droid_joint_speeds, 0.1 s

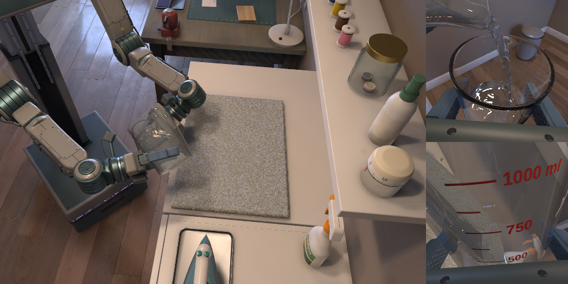R joints 38 -12 55 79 -61 29, 773 87 180, 38 92 1, 40 -17 90, 107. L joints 24 3 77 67 -94 101, 625 83 76, 3 -90 -44, -100 -4 0, 74. Torso joints 862. Camera 1216 -183 929, -44 41 -80, 65 76 3

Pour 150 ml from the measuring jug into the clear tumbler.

[0.01, 0.00, 0.00, 0.04, 0.01, -0.07, 0.12, 0.00, 0.00, 0.00, 0.00, 0.00, 0.00, 0.41, 0.000]
